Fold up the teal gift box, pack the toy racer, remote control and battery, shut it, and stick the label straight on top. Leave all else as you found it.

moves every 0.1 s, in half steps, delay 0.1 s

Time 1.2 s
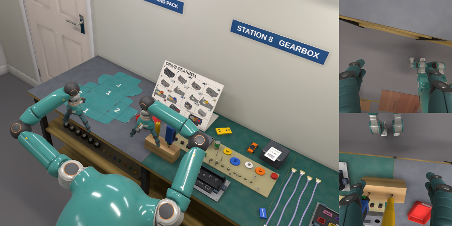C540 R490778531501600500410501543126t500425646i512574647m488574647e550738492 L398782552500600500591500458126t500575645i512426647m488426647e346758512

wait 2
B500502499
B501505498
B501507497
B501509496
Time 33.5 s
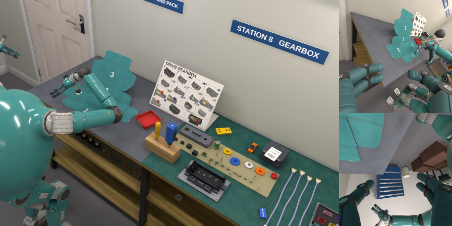C540 R352782624426566508482492402093t500444645i512554647m488554647e443782578 L280761674586550500528452417044t500532629i512470630m488470631e214722602

R519514493492508483500t500503500i500498500m500498500 L540518495493492513500t500502500i500498500m500498500
R537530487485518464500t500511500i500489499m500490500 L578536489485482525500t500505506i500490511m500490511
R551540487481526454500t500512498i500488497m500489498 L602546485482474534500t500513514i500486515m500486515
R553544491481530452500t500509497i500488493m500489494 L608550485482472534500t500523515i500480513m500480513
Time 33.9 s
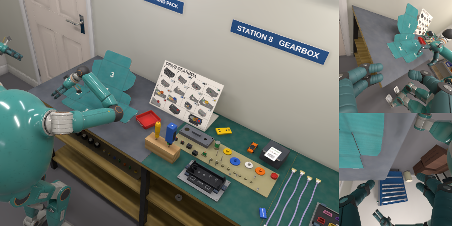C540 R356786623435575509475489404086t500448645i512551646m488551647e445778578 L288765673581558502538450422050t500534631i512466633m488467634e215721602

R550542494484530452500t500505496i500486485m500488487 L604548486484472532500t500526509i500476506m500476506
R544538497488528453500t500504495i500489487m500488486 L592544489487474529500t500524504i500479503m500478503
R542536498491528456500t500507492i500497493m500496493 L586542489490474527500t500517500i500486501m500485501
R540536498494528459500t500510488i500499497m500497495 L586540489490472524500i500491499m500491499
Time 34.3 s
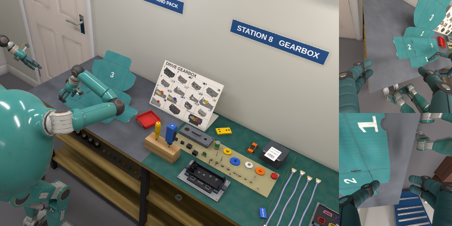C540 R369796622471595510448493415055t500459640i512531632m488532633e445767582 L311777670562578509566456439113t500566646i512436647m488435647e221725617

R538536496495526460500t500509496i500499500m500499500e490460518 L586540492491470525500i500495499m500496499
R537534495495526460500t500497502i500499499m500498498e493442518 L592542492492468527500i500497500
R537532492498526460500t500498500e488436520 L603546492492464530500e621588620
R531526492501522469500t500500496e487450515 L613550491494460531500
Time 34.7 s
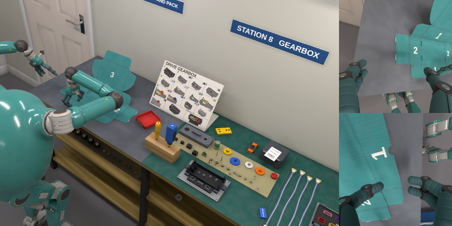C540 R378804621502600508432507427048t500465635i512531631m488531631e443757586 L330786667543589515584467458124t500571646i512429646m488430647e238746641

R516512496500512483500t500504496i500499500m500499500e490474510 L620554487498460532500
R504502499t500507498i500493498m500494498 L621556484498460532500
Rt500499500i500499500m500501500 L615554484499460531500
Rt500500499i500501500m500501500 L602554485501464527500
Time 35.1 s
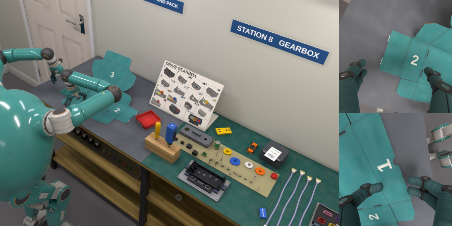C540 R381806620514599508428516433043t500469631i512529630m488529630e442753587 L352797665518596520597485482125t500572645i512429647m488430647e268753654

R500500500m500503501 L581554489502472520500
Rt500500499 L554552493504482513500
L524542496503492506500
L507532499
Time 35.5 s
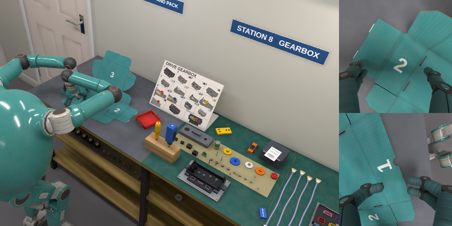C540 R382806620514599508428515433044t500469630i512530630m488530631e442754587 L370809663497597524600502504125t500572645i512429647m488430647e298759655

L500526500
L499520499
hold
hold
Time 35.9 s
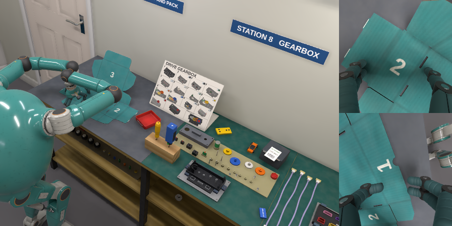C540 R381806620513599508428515433045t500468629i512530630m488530631e442754587 L370812663497597525600502504125t500571645i512429647m488428646e298760655

Lm500502501
Lt500501500
R500502503
Lm500502502
hold
L497520500m500503502
hold
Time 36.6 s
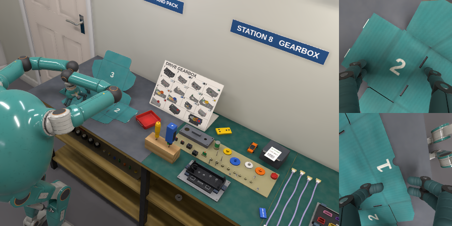C540 R381807620513599508428515432045t500468629i512530630m488530631e442754587 L370812663497597525600502504126t500572646i512429647m488428647e298760655

R501502501
R503520503 L497524500
R506542503 L497526500
R506542503 L496528499m500504501
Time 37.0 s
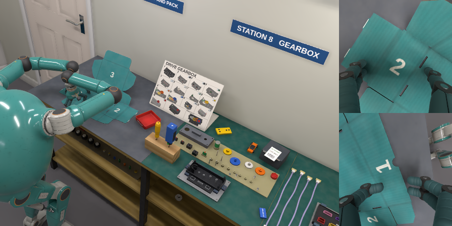C540 R382809620513599508428515432045t500468629i512530630m488530631e442755587 L370812663497597525600502504126t500572646i512429647m488428647e298760655

R503528503
R500512503
Lm500505502
hold
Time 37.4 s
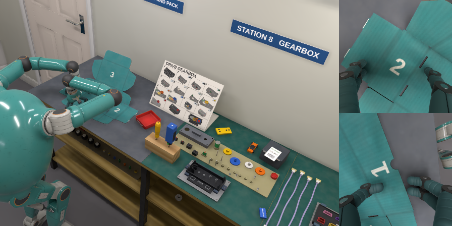C540 R382814620513599508428515432044t500468629i512530630m488530630e442758586 L370812663497597525600502504126t500572645i512429647m488428646e298760655

hold
R503500506 L497528500499500501500
R505500509 L497530500m500506502
R508500514
R510502519
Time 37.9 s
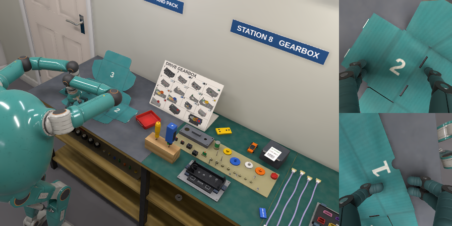C540 R382814621513599508428515433045t500468629i512530630m488530631e442758586 L370812663497597525600502504126t500572645i512429647m488428646e298760655

R507502516 L497530500497500503500
Lm500507503
Rm500495500
Rm500494500
R503502509504502501500m500493500
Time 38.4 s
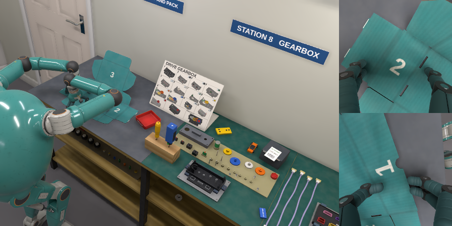C540 R383814622513599508428515432047t500468629i512530630m488535631e443758586 L370812663497597525600502504126t500572645i512429647m488428646e298760655

R503500506517502509500m500492500 Lm500507502
R503498503531502520500m500491499 Lm500508502
R506498503537502539500m500490499 Lt500499500
R510500507539498552500m500490498
